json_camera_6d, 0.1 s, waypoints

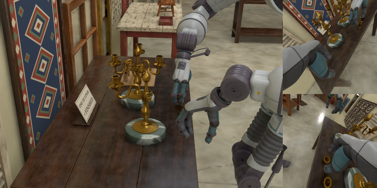R 178 16 1535, -1 90 43, -35 40 -85, 61, tips 21 17 153, 30 99 155, 5 98 155. L 188 133 1141, 1 90 43, 81 25 -53, 50, tips 21 -23 153, 30 -93 154, 6 -93 154. Camera 741, 1 -90 -43
{"right": {"position": [0.178, 0.016, 1.535], "rotation": [0.935, 0.159, -0.316, -0.354, 0.398, -0.846], "gripper": 0.061, "thumb": [0.021, 0.017, 0.153], "index": [0.030, 0.099, 0.155], "middle": [0.005, 0.098, 0.155]}, "left": {"position": [0.188, 0.133, 1.141], "rotation": [0.586, -0.349, 0.731, 0.810, 0.247, -0.532], "gripper": 0.050, "thumb": [0.021, -0.023, 0.153], "index": [0.030, -0.093, 0.154], "middle": [0.006, -0.093, 0.154]}}

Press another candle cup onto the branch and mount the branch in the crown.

{"right": {"position": [0.179, 0.045, 1.549], "rotation": [0.935, 0.160, -0.316, -0.354, 0.398, -0.846], "gripper": 0.050, "thumb": [0.021, 0.021, 0.153], "index": [0.030, 0.092, 0.155], "middle": [0.005, 0.090, 0.154]}, "left": {"position": [0.188, 0.132, 1.141], "rotation": [0.588, -0.345, 0.732, 0.809, 0.252, -0.531], "gripper": 0.050, "thumb": [0.021, -0.023, 0.153], "index": [0.030, -0.092, 0.154], "middle": [0.006, -0.094, 0.155]}}
